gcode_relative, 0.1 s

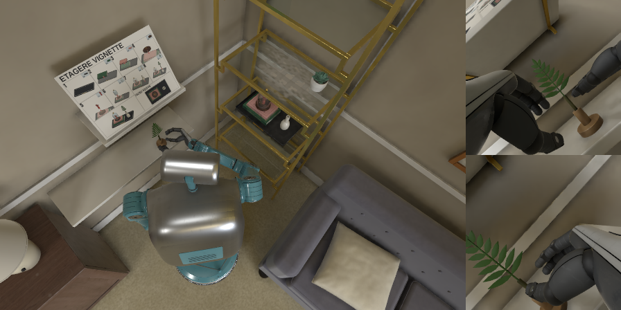R 548 125 880, 4 100 -2, 100 -4 -4, 26, tips 15 26 125, 21 67 126, 4 67 125. L 442 145 885, 65 37 -66, -57 -34 -75, 42, tips 15 -18 125, 21 -75 126, 4 -76 125. Base. Camera -242 -48 2169, 43 -12 -89, -16 -99 5

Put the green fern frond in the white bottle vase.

T1 G91 G1 X-0.1 Y2.7 Z0.0 A0.0 B0.0 C0.0 S26.5
T2 G91 G1 X0.0 Y0.0 Z0.0 A0.0 B0.0 C0.0 S42.5
